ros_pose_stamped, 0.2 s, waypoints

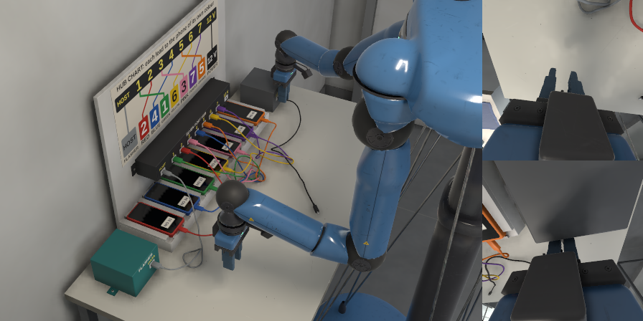R 554 -512 833, -1 0 -100, 0 -100 0, 10. L 368 263 893, 1 0 -100, 1 -100 0, 27. Base. Camera -81 1157 2106, 32 -68 -66, -90 -44 1
right_pose: {position: {x: 0.5543, y: -0.5117, z: 0.8332}, orientation: {x: 1.000, y: -0.002, z: -0.003, w: 0.000}}
right_gripper: {position: 0.0098}
left_pose: {position: {x: 0.3684, y: 0.2629, z: 0.8931}, orientation: {x: 1.000, y: 0.003, z: 0.003, w: 0.002}}
left_gripper: {position: 0.0268}
base: {forward: 0.0000, left: 0.0000, turn_left: 0.000}

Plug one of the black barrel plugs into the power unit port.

right_pose: {position: {x: 0.5650, y: -0.5109, z: 0.8312}, orientation: {x: 1.000, y: -0.003, z: 0.002, w: 0.000}}
right_gripper: {position: 0.0003}
left_pose: {position: {x: 0.3701, y: 0.2628, z: 0.8927}, orientation: {x: 1.000, y: 0.003, z: 0.001, w: 0.002}}
base: {forward: 0.0004, left: -0.0003, turn_left: 0.001}
